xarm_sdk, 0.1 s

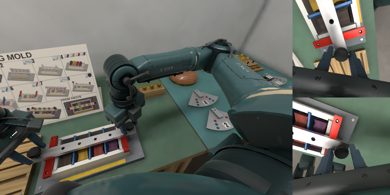R 330 -124 110, 0 0 -100, 31 -95 0, 38. L 397 145 108, 0 0 -100, -72 70 0, 37. Base. Camera 99 -44 470, 61 -39 -69, -53 -85 0
right.set_servo_cartesian([330.2, -123.6, 109.8, 179.9, 0.0, 18.1])
right.set_gripper_position(297)
left.set_servo_cartesian([397.1, 144.6, 108.2, 180.0, -0.3, -134.1])
left.set_gripper_position(290)
base.move(0.0, 0.0, 0.0)

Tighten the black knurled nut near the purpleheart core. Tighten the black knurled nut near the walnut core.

right.set_servo_cartesian([330.2, -123.8, 109.9, 179.9, 0.0, 44.6])
left.set_servo_cartesian([396.3, 145.1, 108.2, 179.5, -0.3, -107.6])
base.move(0.0, 0.1, 0.0)
